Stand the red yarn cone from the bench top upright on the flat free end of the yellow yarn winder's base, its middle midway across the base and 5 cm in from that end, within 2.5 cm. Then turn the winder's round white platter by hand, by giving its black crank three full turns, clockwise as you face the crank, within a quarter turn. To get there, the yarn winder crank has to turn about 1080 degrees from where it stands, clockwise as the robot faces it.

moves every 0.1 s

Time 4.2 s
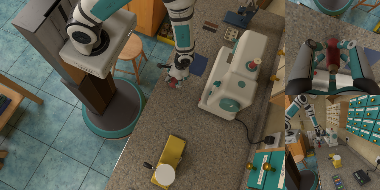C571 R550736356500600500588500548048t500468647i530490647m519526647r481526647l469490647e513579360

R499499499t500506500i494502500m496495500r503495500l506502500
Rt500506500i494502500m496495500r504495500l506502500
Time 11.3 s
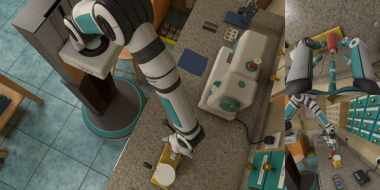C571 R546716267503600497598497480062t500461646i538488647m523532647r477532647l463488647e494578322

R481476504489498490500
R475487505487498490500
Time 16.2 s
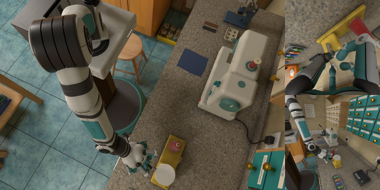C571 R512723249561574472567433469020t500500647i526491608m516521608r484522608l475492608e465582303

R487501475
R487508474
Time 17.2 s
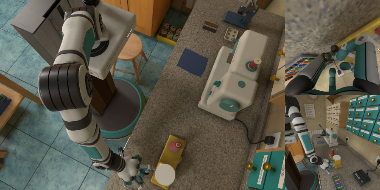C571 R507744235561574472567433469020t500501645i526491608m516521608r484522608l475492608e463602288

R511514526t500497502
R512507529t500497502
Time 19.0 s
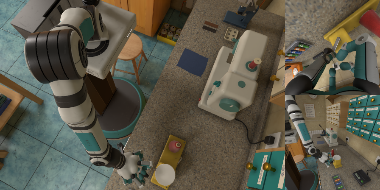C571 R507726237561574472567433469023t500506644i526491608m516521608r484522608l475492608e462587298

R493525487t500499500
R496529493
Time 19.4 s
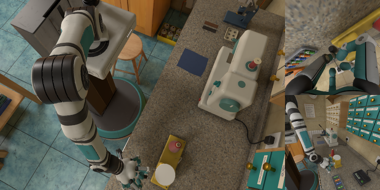C571 R505738233561574472567433469024t500507642i526491608m516521608r484522608l475492608e462598291

R507526515t500494504
R509521520t500493504
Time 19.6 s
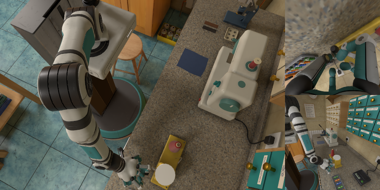C571 R507744235561574472567433469023t500505644i526491608m516521608r484522608l475492608e463602288

R510515525t500492504
R512508528t500492504
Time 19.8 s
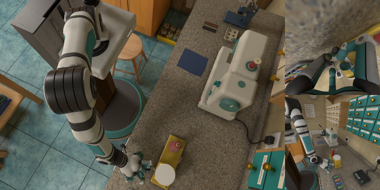C571 R509748240561574472567433469021t500502646i526491608m516521608r484522608l475492608e465604288

R513500530
R512494527
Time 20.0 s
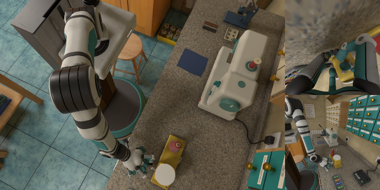C571 R511749245561574472567433469021t500498647i526491608m516521608r484522608l475492608e468603289

R509491521
R505492514
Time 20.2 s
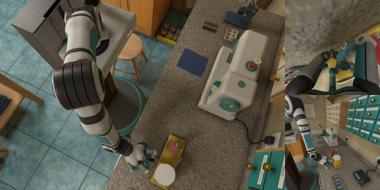C571 R514747251561574472567433469023t500495649i526491608m516521608r484522608l475492608e470601291

Rt500501499
R500498502t500502499
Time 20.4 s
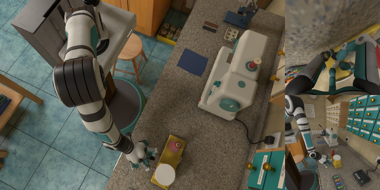C571 R514746252561574472567433469023t500495649i526491608m516521608r484522608l475492608e471600291

Rt500503499
Rt500502499
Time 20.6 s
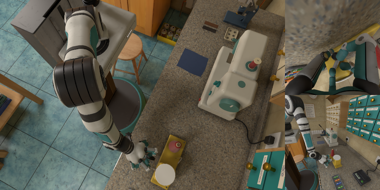C571 R514746252561574472567433469023t500495649i526491608m516521608r484522608l475492608e471600291

R501496503t500504498
R503491507t500506497
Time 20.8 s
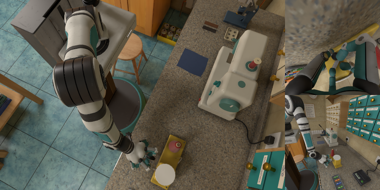C571 R515745253561574472567433469023t500495649i526491608m516521608r484522608l475492608e471599291

R504483511
R504475511t500506497
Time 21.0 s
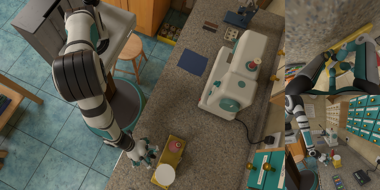C571 R516741256561574472567433469022t500496648i526491608m516521608r484522608l475492608e472596294

R503470507t500508496
R499468501t500508496
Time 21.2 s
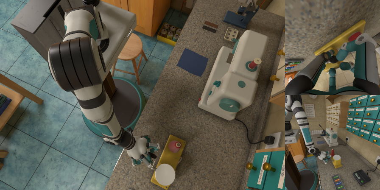C571 R516736257561574472567433469022t500497648i526491608m516521608r484522608l475492608e471591297

R496468493t500508496
R493472486
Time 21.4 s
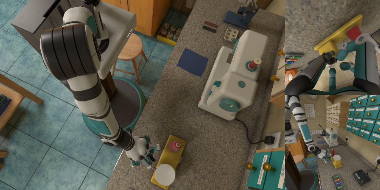C571 R515728254561574472567433469020t500501646i526491608m516521608r484522608l475492608e470585301

R490477481
R488483477
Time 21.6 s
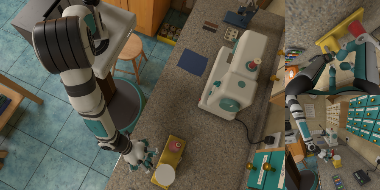C571 R514725251561574472567433469021t500502646i526491608m516521608r484522608l475492608e467583303

R486491474
R486499472t500502498
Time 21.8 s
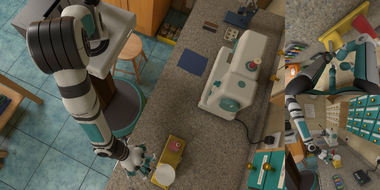C571 R510722244561574472567433469023t500505644i526491608m516521608r484522608l475492608e465582303

R487507473
R488514476
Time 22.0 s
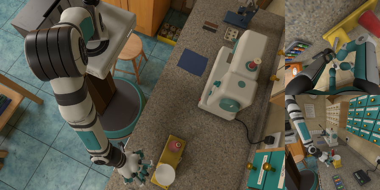C571 R508725238561574472567433469025t500508642i526491608m516521608r484522608l475492608e463585300

R490521482t500497502
R493526487t500494504
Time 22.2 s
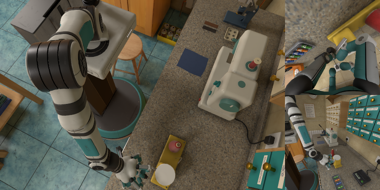C571 R506728234561574472567433469025t500508641i526491608m516521608r484522608l475492608e462590296

R496529494t500493505
R500530502
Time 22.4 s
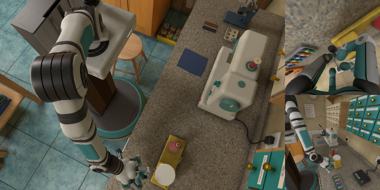C571 R505737232561574472567433469023t500505644i526491608m516521608r484522608l475492608e461596292

R503528509t500492504
R506525515t500493503
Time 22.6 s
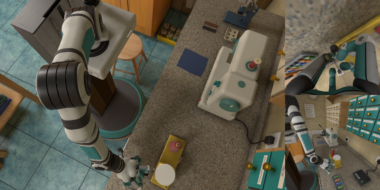C571 R506741234561574472567433469021t500503645i526491608m516521608r484522608l475492608e462600289

R509521521t500493503
R511515526t500495503
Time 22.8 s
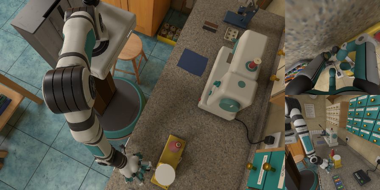C571 R508747239561574472567433469020t500499647i526491608m516521608r484522608l475492608e464603288

R512508528
R513499529
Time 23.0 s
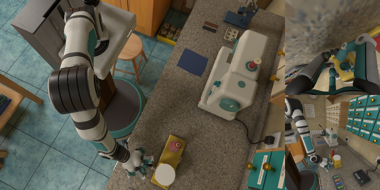C571 R511749245561574472567433469022t500497648i526491608m516521608r484522608l475492608e467604288

R513491528
R512484526t500501500
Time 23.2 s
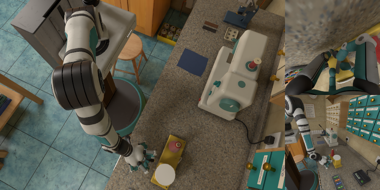C571 R513747250561574472567433469023t500496649i526491608m516521608r484522608l475492608e470601290

R509478522t500503499
R506473516
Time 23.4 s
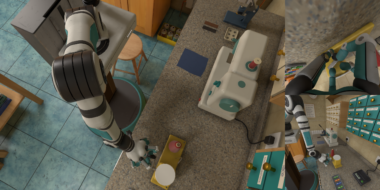C571 R515741255561574472567433469023t500495649i526491608m516521608r484522608l475492608e471597293

R504470509t500503499
R500468502
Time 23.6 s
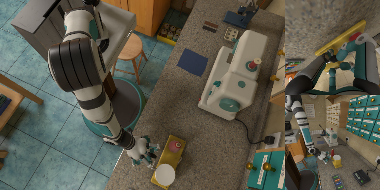C571 R516737256561574472567433469023t500495650i526491608m516521608r484522608l475492608e471591297

R497469495t500504498
R494471487t500506497
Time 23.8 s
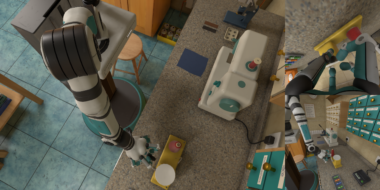C571 R515729255561574472567433469023t500494650i526491608m516521608r484522608l475492608e470586301

R492476483
R492484483t500506496
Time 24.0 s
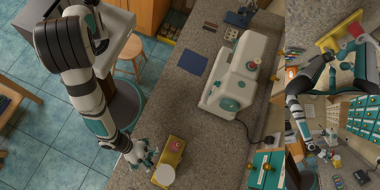C571 R514724251561574472567433469022t500496649i526491608m516521608r484522608l475492608e468583303

R490491489
R486496501t500505496
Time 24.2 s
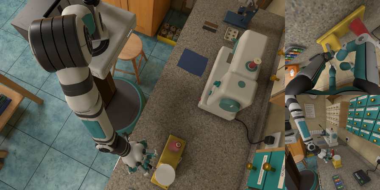C571 R512723249561574472567433469020t500500646i526491608m516521608r484522608l475492608e466582304

R478495511t500505496
R469488517
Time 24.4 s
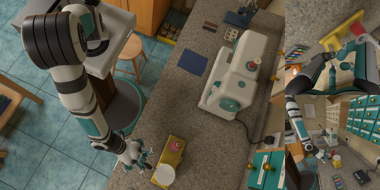C571 R508722251561574472567433469021t500502645i526491608m516521608r484522608l475492608e463580305

R469477517t500500501
R476466511t500497503
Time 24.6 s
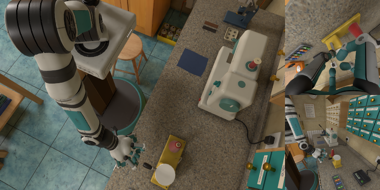C571 R501717255561574472567433469022t500503644i526491608m516521608r484522608l475492608e458576309

R485465506
R491473503
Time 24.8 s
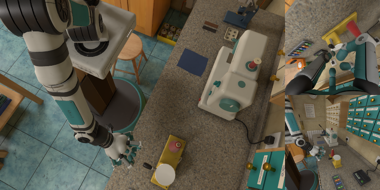C571 R497709256561574471567433469020t500501646i526491608m516521608r484522608l475492608e456570316

R495483502
hold
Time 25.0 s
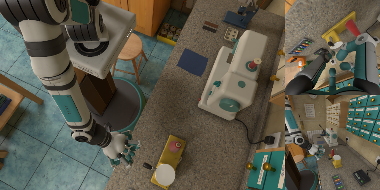C571 R496705256561574472567433469020t500500646i526491608m516521608r484522608l475492608e455568319

R500498500
hold
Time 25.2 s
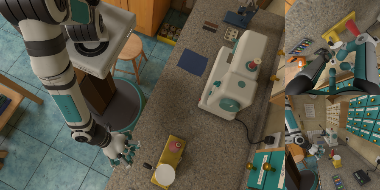C571 R496705256561574472567433469020t500500647i526491608m516521608r484522608l475492608e455568320

hold
Rt500496501i500500503m500501503r500501503l499500503
Rt500476508i507498519m505507519r495507519l492497519
